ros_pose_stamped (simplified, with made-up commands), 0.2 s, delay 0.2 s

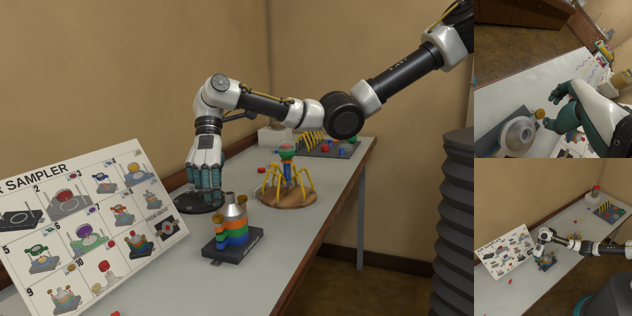R 580 -340 164, 0 0 -100, 48 88 0, 36, tips 15 21 124, 24 72 125, 7 72 125, -10 40 66, -21 39 60. Base. Camera 796 371 461, -35 -90 -28, -92 38 -7
pose: {position: {x: 0.5803, y: -0.3405, z: 0.1640}, orientation: {x: -0.249, y: -0.969, z: -0.002, w: 0.002}}
gripper: {position: 0.0357}
thumb: {thumb_x: 0.0154, thumb_y: 0.0213, thumb_z: 0.1245}
index: {index_x: 0.0237, index_y: 0.0719, index_z: 0.1250}
middle: {middle_x: 0.0066, middle_y: 0.0721, middle_z: 0.1251}
ring: {ring_x: -0.0099, ring_y: 0.0403, ring_z: 0.0662}
little: {little_x: -0.0214, little_y: 0.0389, little_z: 0.0598}
base: {forward: 0.0000, left: 0.0000, turn_left: 0.000}

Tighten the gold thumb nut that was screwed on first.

pose: {position: {x: 0.5798, y: -0.3406, z: 0.1216}, orientation: {x: -0.236, y: -0.972, z: -0.001, w: 0.002}}
gripper: {position: 0.0361}
thumb: {thumb_x: 0.0154, thumb_y: 0.0217, thumb_z: 0.1239}
index: {index_x: 0.0238, index_y: 0.0728, index_z: 0.1255}
middle: {middle_x: 0.0068, middle_y: 0.0716, middle_z: 0.1251}
ring: {ring_x: -0.0100, ring_y: 0.0405, ring_z: 0.0657}
little: {little_x: -0.0212, little_y: 0.0389, little_z: 0.0599}
